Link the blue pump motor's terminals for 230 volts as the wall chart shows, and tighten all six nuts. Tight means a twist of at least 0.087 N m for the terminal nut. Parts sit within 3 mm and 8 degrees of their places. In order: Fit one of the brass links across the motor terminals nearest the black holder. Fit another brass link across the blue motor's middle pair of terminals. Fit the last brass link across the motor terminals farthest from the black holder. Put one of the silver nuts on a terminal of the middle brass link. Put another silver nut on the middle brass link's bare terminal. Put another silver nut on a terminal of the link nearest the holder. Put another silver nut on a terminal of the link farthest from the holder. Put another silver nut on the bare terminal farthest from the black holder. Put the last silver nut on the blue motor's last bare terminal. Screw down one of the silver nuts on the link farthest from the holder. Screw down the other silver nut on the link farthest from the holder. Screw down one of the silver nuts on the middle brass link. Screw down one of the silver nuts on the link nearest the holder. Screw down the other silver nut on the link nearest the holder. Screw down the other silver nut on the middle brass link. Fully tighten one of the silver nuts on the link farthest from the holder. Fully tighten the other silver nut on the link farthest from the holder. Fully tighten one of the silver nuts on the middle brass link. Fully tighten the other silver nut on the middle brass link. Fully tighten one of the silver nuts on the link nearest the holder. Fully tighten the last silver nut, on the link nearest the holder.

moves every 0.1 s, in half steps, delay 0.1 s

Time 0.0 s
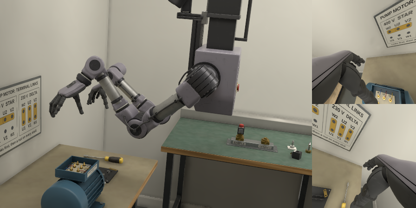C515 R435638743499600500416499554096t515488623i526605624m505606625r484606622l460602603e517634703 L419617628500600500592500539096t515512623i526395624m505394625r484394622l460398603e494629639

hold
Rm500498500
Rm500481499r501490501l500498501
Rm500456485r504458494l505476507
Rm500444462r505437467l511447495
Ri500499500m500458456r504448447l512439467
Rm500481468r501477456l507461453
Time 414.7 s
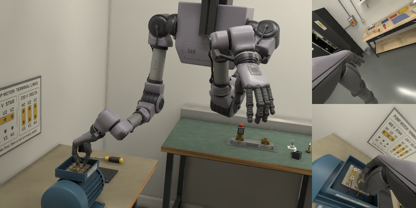C515 R437666620500600501404500527013t515533624i522561625m505561625r489540566l473538560e505613679 L568573512500600500477500597096t515512623i526395624m505394625r484394622l460398603e569585587

R499500504498400499500
R497500501497402501500
R499500502498400499500
R499498502498398499500
R497498501498400499500
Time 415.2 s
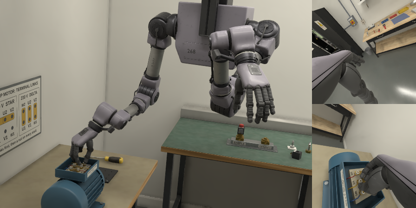C515 R437666621500600501421501439013t515533624i522561625m505561625r489540566l473538560e499610703 L568573512500600500477500597096t515512623i526395624m505394625r484394622l460398603e569585587

R497500501499400497500
R496500501499400497500
R496498501499400497500
R496498499499400496500
R496498499499402496500
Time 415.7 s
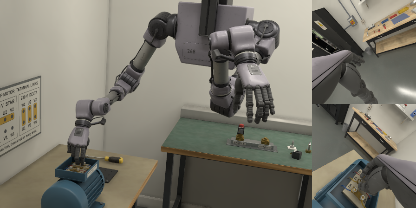C515 R436666622498600501503501400013t515533624i522561625m505561625r489540566l473538560e475599714 L567573512500600500477500597096t515512623i526395624m505394625r484394622l460398603e569585587

R496496499499400496500
R499498497499400496500
R499498496499402497500
R501498496501412498500
R501500498501424496500
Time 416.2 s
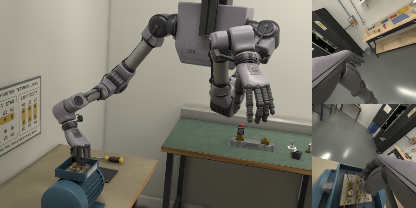C515 R435666621499600499581501441013t515533624i522561625m505561625r489540566l473538560e462597697 L567573512500600500477500597096t515512623i526395624m505394625r484394622l460398603e569585588

R501502498503442497500
R502506501503458499500
R502508501503472499500
R500510500503480499500t500502500i500498500m500498500
R500506500500490500500t500505500i500495500m500496500
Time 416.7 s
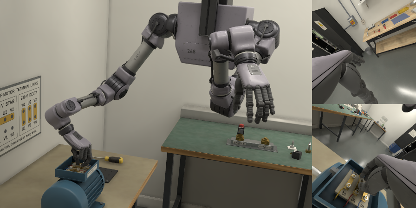C515 R436668621500600500598500481013t515533624i522561625m505561625r489540566l473538560e463600680 L568573512500600500477500597096t515512623i526395624m505394625r484394622l460398603e569585588

R500504500500496500500m500496500
Rt500505500i500495500m500495500
R501500498500502500500t500503500i500495500m500501500
Rt500505498i500497499m500499499
R500500500500504500500t501513495i500494497m500496497r500500497l500500498
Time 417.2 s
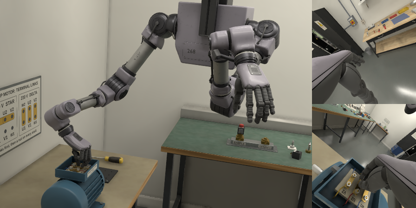C515 R436668621500600500599500483004t515537625i521556626m505557625r489540566l473538560e463600678 L567573512500600500477500597096t515512623i526395624m505394625r484394622l460398603e569585587

R500500500500510500500t502519492i499491496m500491496
R500500500500520500500i499491496r500500497l500500497
R502500501500534500500t502515495m500494498r500500497
R502500501500550500500t502512496i499493497m500495498l500500498
R501500503500568500500r500500497l500500498
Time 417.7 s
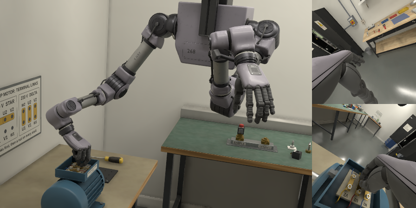C515 R436668621500600500593500464001t515539624i521555625m505555624r489540562l473538556e463599683 L567573512500600500477500597096t515512623i526395624m505394625r484394622l460398603e569585587

R501500503500582500500t502515494i499493497m500494497r500500497l500500498
R502500501500588500500t502517494i499491497m500493497l500500498
R504502501498590499500t502517493m500492496r500501497l500501498
R504502501497592501500i499490496l500501498
R504502499499594502500l500501498
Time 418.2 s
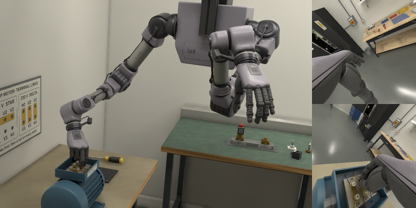C515 R436669622500600500540500409000t515540624i521556625m505555625r488541558l473538553e465597705 L567573512500600500477500597096t515512623i526395624m505394625r484394622l460398603e569585587

R503502497500594500500r500501499l500501498
R503500497500596500500
R503500497499594502500
R503502497499594502500
R501502496499592502500
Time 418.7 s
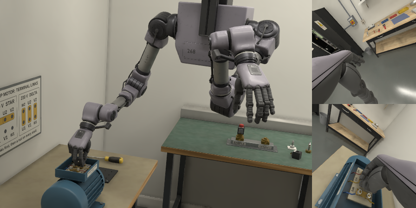C515 R437668621500600500456500410000t515540624i521555625m505555625r488542556l472540551e484604712 L567573512500600500477500597096t515512623i526395624m505394625r484394622l460398603e569585587

R501502496502596501500
R499502496502596501500
R499502496502594501500
R499500496502594501500
R498500495502596501500
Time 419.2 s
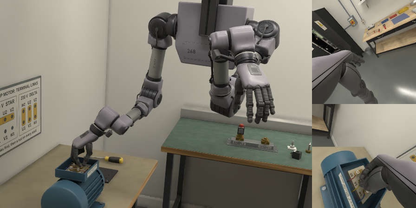C515 R437669620501600500403501476000t515540624i521555625m505555624r488542556l472540551e503612698 L568573512500600500477500597096t515512623i526395624m505394625r484394622l460398603e569585588

R498500495501596503500
R497500497502594501500
R497500497500594500500
R496500499502592501500
R496500499502588501500
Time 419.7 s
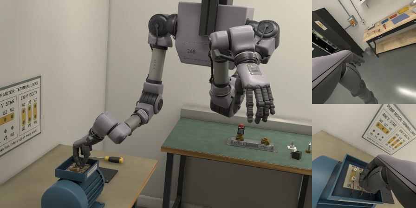C515 R436669620500600499420501560000t514540624i521555625m505555624r488542556l472540551e503613675 L568573512500600500477500597096t515512623i526395624m505394625r484394622l460398603e569585588

R496500501502582501500t502513496i499494498m500494498r500501500
R496500501502568501500t501504499i500498499m500498499r500501500
R497498501503554499500t500500499i500501500m500501500r500499500
R499498502501536498500t500500499r500499500
R499500502500522500500t500500499i500501500m500501500
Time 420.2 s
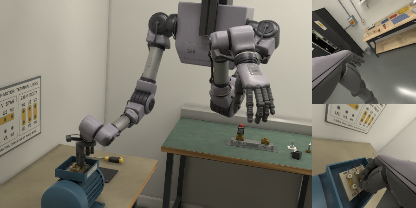C515 R436669620500600500471500596003t514538624i521556625m505556625r488542556l472540551e494609660 L567573512500600500477500597096t515512623i526395624m505394625r484394622l460398603e569585588

R499500502500510500500t501500500i500501500m500501500
Rt501498500i500503500m500503500
Ri500503500m500504500
hold
R500498500m500501500
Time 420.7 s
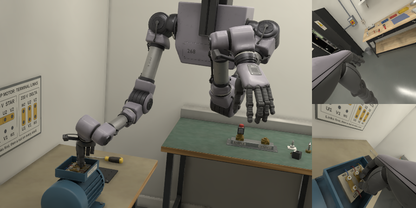C515 R435669620500600500478500598009t515535624i522559625m505560625r488542556l472540551e492608658 L567573512500600500477500597096t515512623i526395624m505394625r484394622l460398603e569585587

R500494500500494500500t500499500r500499504l500499504
R500490500500486500500i500501500r500499505l501498505
R503488499500474500500t500498501m500500501r500499505l500498506
R503490499500462500500m500501501r500499506l500499505
R504494499500446500500
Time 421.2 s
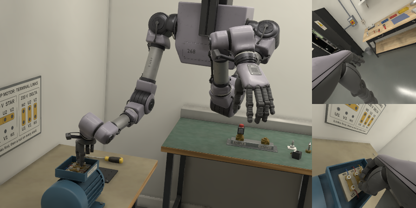C515 R436666620500600500464500593012t515534624i522560625m505560625r489541561l473537557e494609660 L567573512500600500477500597096t515512623i526395624m505394625r484394622l460398603e569585587

R504498499500428500500
R504500501500410500500r500500502
R501500503500400500500
R501500503499394502500
R501500503497392501500
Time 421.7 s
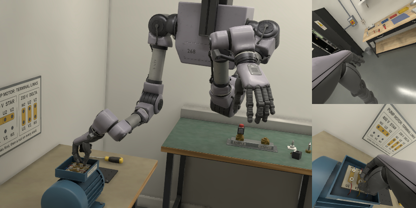C515 R436666620501600501409501542013t515533625i522560625m505561626r489540566l473537559e504613675 L568573512500600500477500597096t515512623i526395624m505394625r484394622l460398603e569585587

R501500504498390499500
R499500504498394499500
R499500502497394501500
R499500502498394499500
R497500503498392499500
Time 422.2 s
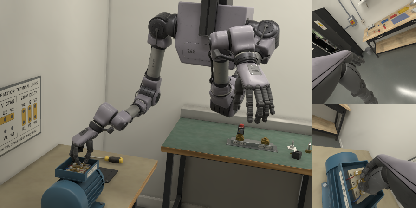C515 R437666621500600501416500446013t515533625i522560625m505561626r489540566l473537559e501611702 L568573512500600500477500597096t515512623i526395624m505394625r484394622l460398603e569585587

R495498502498392499500
R497498501499394497500
R498500499499392496500
R494498500499392496500
R494498498499394497500
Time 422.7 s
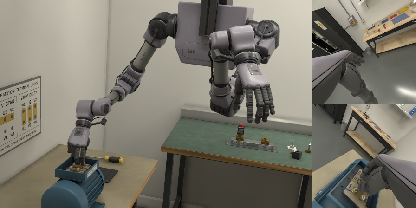C515 R436666622499600501501501400013t515533625i522560625m505561626r489540566l473537559e476599714 L567573512500600500477500597096t515512623i526395624m505394625r484394622l460398603e569585587

R497498497499394497500
R499496497499394496500
R499496497499406496500
R501500496501420496500
R503504497503440497500
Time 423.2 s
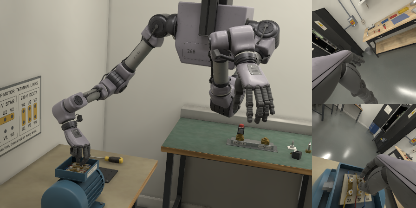C515 R435666621499600499581500441013t515533625i522560625m505561626r489540566l473537559e461597697 L567573512500600500477500597096t515512623i526395624m505394625r484394622l460398603e569585588

R503506499503456499500
R501508503501472498500
R499510502501482498500t500503500m500497500
R500508500503490499500t500506500i500497501m500494500
R501504498502496501500
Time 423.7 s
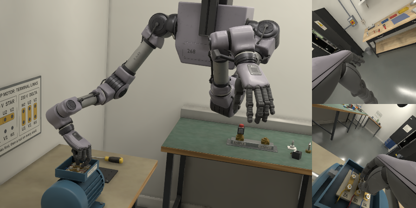C515 R435668621500600499595500469011t515534625i522560625m505560626r489540566l473537559e462599684 L567573512500600500477500597096t515512623i526395624m505394625r484394622l460398603e569585588

Rt500506500i500496500m500494500
R500500500500502500500t500501500i499493500m500499500
Rt500503499i500497499m500498499
R500500500500504500500t501511496i500495498m500495497r500500498l500500499
R500500500500510500500t502517494i499493496m500492496r500500497l500500497
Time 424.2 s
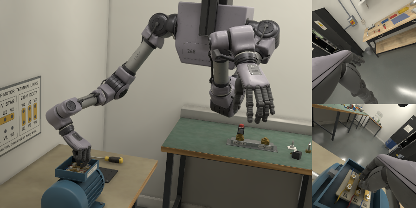C515 R436669621500600500595500469004t514537625i521557626m505555626r489540566l473537559e463599683 L568573512500600500477500597096t515512623i526395624m505394625r484394622l460398603e569585587

R499500502500518500500
R501500503500534500500r500500497
R501500503500550500500r500500497l500500498
R501500503500566500500t502514495i499493498l500500498
R501500503500578500500t502516494i499492497m500492496r500500497l500500498
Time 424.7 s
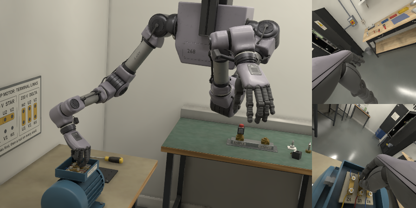C515 R436669621500600500581500442001t515539624i521556625m505554625r489540561l473537555e462599691 L567573512500600500477500597096t515512623i526395624m505394625r484394622l460398603e569585587

R504500501498586499500t502518493i499490496m500491495l500501498
R504500501498590499500t502519492i499489496m500490495r500501497l500501498
R504500501500592500500l500501498
R504500499500592500500r500501498l500501498
R503500497499590502500r500501498
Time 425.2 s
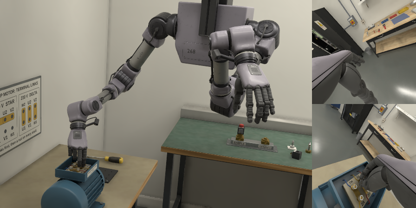C515 R436669622500600501513501401000t515541624i521557626m505554625r488541558l473539552e469597710 L567573512500600500477500597096t515512623i526395624m505394625r484394622l460398603e569585587

R503500497499590502500
R503500497499592502500
R501500496499592502500r500501499l500501499
R502500494500592500500
R500500494500592500500
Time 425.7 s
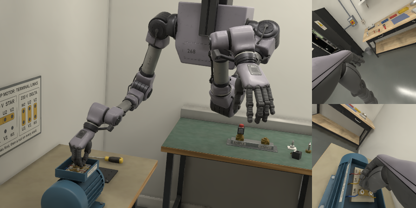C515 R437669621500600500435501424000t515541624i521557626m505554625r488542556l472540551e491606710 L568573512500600500477500597096t515512623i526395624m505394625r484394622l460398603e569585587

R500500494499590502500
R499500496499592502500
R498500495499592502500
R498500495502592501500
R496500494502592501500
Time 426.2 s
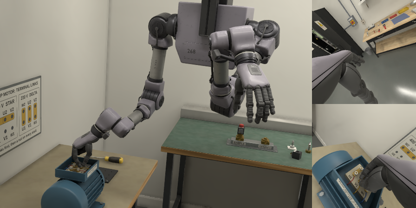C515 R437669620500600500400500499000t515540624i521556626m505554625r488543555l472540550e505613692 L568573512500600500477500597096t515512623i526395624m505394625r484394622l460398603e569585588

R495500496500590500500
R495500496500592500500
R495500496502590501500
R494500498502588501500
R496500501500578500500t501513495i499493497m500494497
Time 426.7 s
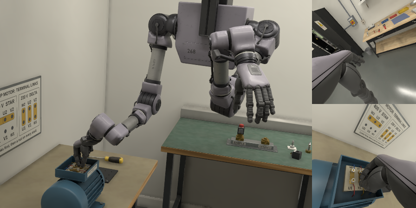C515 R436669620500600500432500574000t515540624i521556625m505554625r488543555l472540550e501612670 L568573512500600500477500597096t515512623i526395624m505394625r484394622l460398603e569585588

R496498501500566500500t500504499i500498499m500498499
R495498502502550501500t500499500i500501500m500501500
R497498501502536501500
R497498501502524501500t500500499i500501500
Ri500501500m500501500
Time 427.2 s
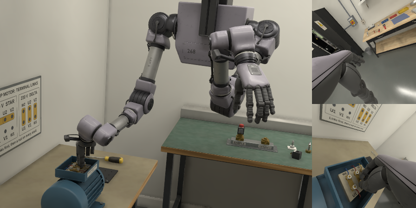C515 R436669620500600500475500597004t515537624i521557626m505555626r488543555l472540550e493609659 L567573512500600500477500597096t515512623i526395624m505394625r484394622l460398603e569585587

Rt501498500i500504500m500503500
R499500502500500500500t501496500i500505500m500506499r500499503l500499503
Rt501496500i500503500m500506499r500498506l501498505
Rm500504500r500497507l501498507
Rt500499500m500501500r500498506
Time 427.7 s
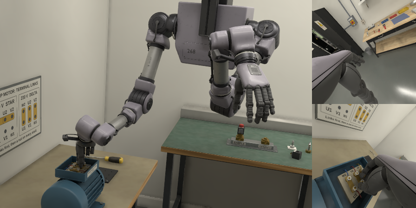C515 R435669621500600500478500598014t515533624i522562625m505561625r488541559l473538554e492608658 L567573512500600500477500597096t515512623i526395624m505394625r484394622l460398603e569585587

Rr500500505l500500504
Rm500499500l500500502
hold
Rr500500501
R501494498500494500500
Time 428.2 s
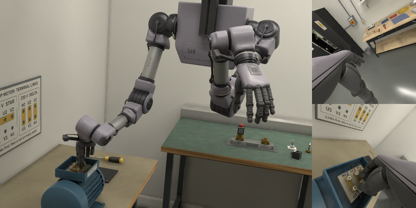C515 R435669621500600500478500598014t515532624i522561625m505561625r489540566l473538559e492608658 L568573512500600500477500597096t515512623i526395624m505394625r484394622l460398603e569585587

R501488498500486500500
R503488499500476500500
R502490501500466500500
R502494501500450500500
R503496499500434500500
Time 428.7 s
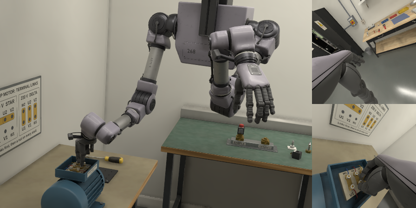C515 R436666620500600500457500590014t515532624i522561625m505561625r489540566l473538559e495610661 L567573512500600500477500597096t515512623i526395624m505394625r484394622l460398603e569585587

R504500499498418499500
R504500501498406499500
R501500503499400502500
R501500503499402502500
R501500503500400500500
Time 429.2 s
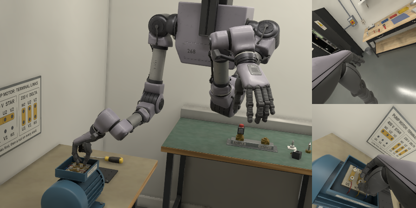C515 R436666620500600500405500530014t515532624i522561625m505561625r489540566l473538559e505613679 L568573512500600500477500597096t515512623i526395624m505394625r484394622l460398603e569585587

R499500504498400499500
R499500504498400499500
R499500504498402499500
R497500501498402499500
R497500501496400499500
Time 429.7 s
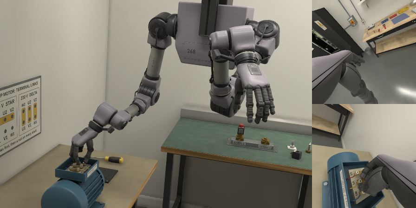C515 R437666621500600501419500442014t515532624i522561625m505561625r489540566l473538559e500610703 L568573512500600500477500597096t515512623i526395624m505394625r484394622l460398603e569585587

R497500501497400497500
R497500501499400497500
R496498501499402497500
R496498501499400497500
R496498501501398498500
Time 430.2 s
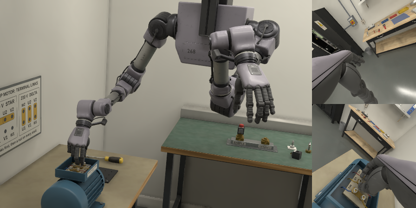C515 R436666622499600501498501400014t515532624i522561625m505561625r489540566l473538559e476599714 L568573512500600500477500597096t515512623i526395624m505394625r484394622l460398603e569585587

R497498497501400496500
R499498496499402496500
R499496497499404496500
R501498498501410496500
R501500496501424496500
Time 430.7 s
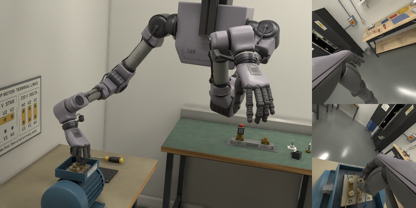C515 R435666621499600499578501438014t515532624i522561625m505561625r489540566l473538559e462597699 L567573512500600500477500597096t515512623i526395624m505394625r484394622l460398603e569585588

R503504499501442498500
R502506501503458499500
R499508502503470499500
R498510499503480499500t500501500i500498500m500499500
R500508500502490501500t500504500i499495500m500496500
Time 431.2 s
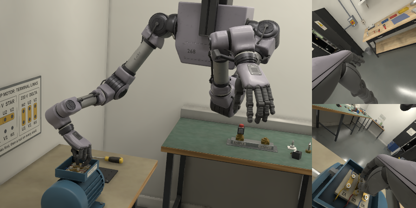C515 R435668621500600499597500477014t515532624i522561625m505561625r489540566l473538559e463599682 L567573512500600500477500597096t515512623i526395624m505394625r484394622l460398603e569585588

R503504499500496500500i499495500m500496500
R500502500t500504500i499494500m500496500
Rt500504500i499494499m500495500
R500500500500502500500i500499499
R500500500500504500500t500501500i500497499m500500499
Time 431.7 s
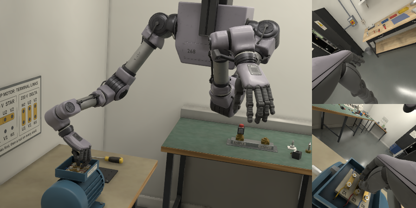C515 R436669621500600500598500481004t515537625i521556626m505555625r489540566l473538559e463600679 L568573512500600500477500597096t515512623i526395624m505394625r484394622l460398603e569585587

R498500499500510500500t501508497i500494498m500498498r500500499l500500499
R499500502500518500500t501514495i499490497m500495497r500500497l500500497
R499500502500534500500
R499500502500548500500m500494498r500500497
R501500503500566500500t502513495r500500497l500500498
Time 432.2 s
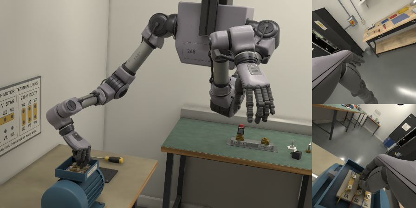C515 R436669621500600500592500461001t515539624i521555626m505555625r489540563l473538556e463599684 L568573512500600500477500597096t515512623i526395624m505394625r484394622l460398603e569585587

R501500503500580500500m500494497l500500498
R501502503500588500500t502515494i499490496m500493496r500500497l500500498
R502502501500592500500t502516494i499488496m500492496r500501497l500501498
R502502501500594500500i499488495m500491495l500501498
R503502499499594502500t503516494m500491496r500501497l500501498
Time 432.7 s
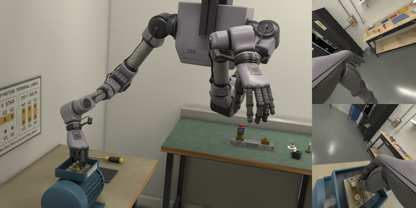C515 R436669621500600501539501408000t515540623i521555626m505555625r488541559l473538553e465597705 L568573512500600500477500597096t515512623i526395624m505394625r484394622l460398603e569585587

R503502499499592502500i499487495r500501498l500501498
R503502499497594501500
R504506501500592500500t501510496i499492497m500495497r500501499l500501499
R504506499500594500500
R503508499502596501500t502512495i499492497m500494497
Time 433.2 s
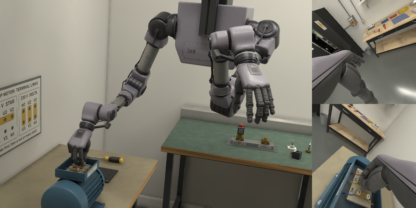C515 R436668621501600500455500411000t515544622i521551625m505552624r488542556l472540551e484603713 L567573512500600500477500597096t515512623i526395624m505394625r484394622l460398603e569585587

R503508499502592501500t502513495i499492497
R503508499502594501500
R503508497502594501500
R503508497502594501500
R501508496500594500500
